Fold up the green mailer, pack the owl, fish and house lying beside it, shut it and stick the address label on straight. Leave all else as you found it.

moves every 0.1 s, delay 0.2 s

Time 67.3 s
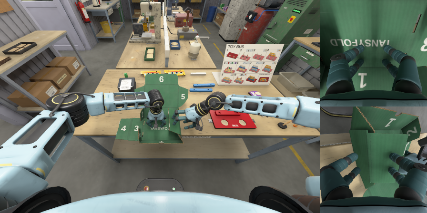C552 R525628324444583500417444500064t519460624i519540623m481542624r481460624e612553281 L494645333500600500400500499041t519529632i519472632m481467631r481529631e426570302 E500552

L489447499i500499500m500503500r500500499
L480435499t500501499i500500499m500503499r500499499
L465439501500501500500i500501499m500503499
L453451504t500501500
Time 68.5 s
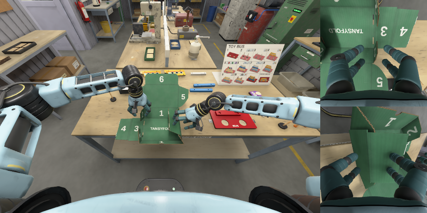C552 R525628323444583500417444501064t519460624i519540623m481538623r481460624e612553280 L473617334500600500400500500042t519529631i519471631m481471631r481529631e407556296 E500552

Rm500501501
L498500499
L498500498
hold
hold
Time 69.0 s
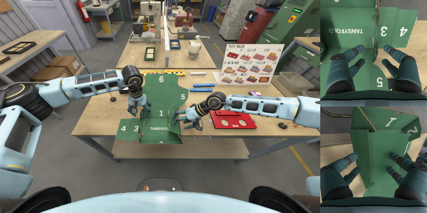C552 R525628323445583500417445500064t519460624i519540623m481540624r481460624e612553280 L473617334500600500400500500042t519529631i519471631m481471631r481529631e407556296 E500552

hold
L499509487500501500500
L498518475
Rm500500499 L498529464
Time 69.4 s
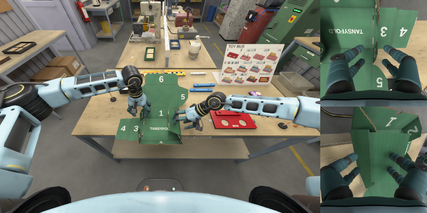C552 R525628323445583500417445500064t519460624i519540623m481540624r481460624e612553280 L473617334500600500400500500042t519529631i519471631m481471631r481529631e406556296 E500552

L498533462
L498534468
L499530477
L499523487
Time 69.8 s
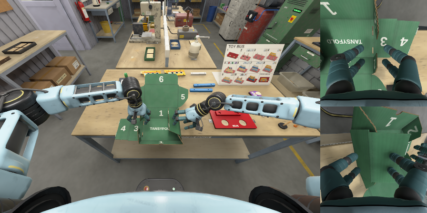C552 R525628323445583500417445500064t519460624i519540623m481540623r481460624e612553280 L472627323500600500400500501042t519529631i519471631m481471631r481529631e402561293 E500552

L500515495
Rm500499501 L500508498
hold
hold
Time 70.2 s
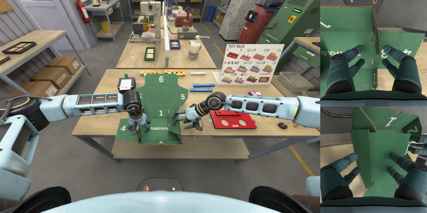C552 R525628323445583500417445500064t519460624i519540623m481540623r481460624e612553280 L472634319500600500400500501042t519529631i519471631m481471631r481529631e402564293 E500552

hold
Lt500491500i500507500
Lt500491501
Lt500491501i500510498
Lt500491500i500510498
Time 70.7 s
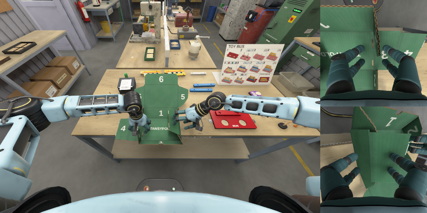C552 R525628323445583500417445500064t519460624i519540623m481540624r481460624e612553280 L472635319500600500400500501035t519525631i519474631m481471631r481529631e402564293 E500552

Lt500489499i500510498
Lt500489498i500510497
Lt500491498i500509496
Rm500498500 Li500509496
